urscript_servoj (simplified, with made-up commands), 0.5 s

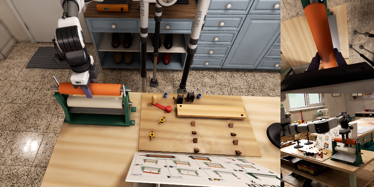R joints 65 94 -86 102 95 -93 107, 731 -125 190, 0 0 -100, -94 -33 0, 44. Torso joints 663. Base. Camera 1031 214 707, -55 -25 -80, -38 92 -2
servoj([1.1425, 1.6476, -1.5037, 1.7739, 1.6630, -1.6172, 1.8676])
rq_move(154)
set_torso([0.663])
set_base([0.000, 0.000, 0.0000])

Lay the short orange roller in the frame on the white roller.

servoj([1.1429, 1.6044, -1.5630, 1.7833, 1.6050, -1.5707, 1.8764])
rq_move(175)
set_torso([0.661])
set_base([0.000, 0.000, 0.0002])
